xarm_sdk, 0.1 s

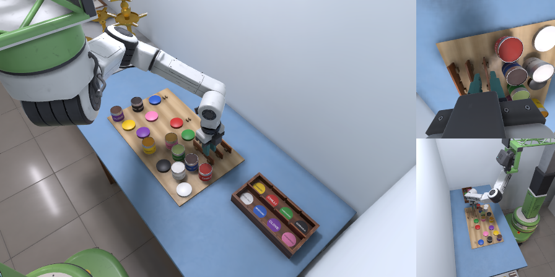R 706 11 76, 0 0 -100, -100 -1 0, 22. Base. Camera 279 -462 935, 42 47 -78, 77 -64 3
arm.set_servo_cartesian([706.4, 11.0, 75.6, 179.8, 0.0, -89.7])
arm.set_gripper_position(201)
base.move(0.0, 0.0, 0.0)

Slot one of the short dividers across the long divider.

arm.set_servo_cartesian([706.9, 20.2, 75.2, 179.7, 0.1, -89.7])
